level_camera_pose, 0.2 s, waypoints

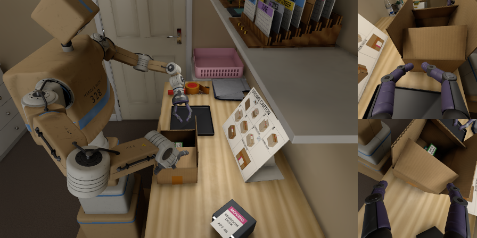R -43 701 644, 4 81 59, 85 -33 40, 126, tips 0 -75 146, 0 74 147. L 14 728 976, 16 56 -81, -99 8 -14, 16, tips 0 17 146, 0 -16 147. Base. Camera 872, -1 60 80, 100 2 0
R489675411504581559585467540126t500500500i500500500 L503682494516556419401508486016t500500500i500500500 B500500500

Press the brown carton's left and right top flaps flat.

R490671417505585552570460558126i500499500 L508676493522547414402511481016
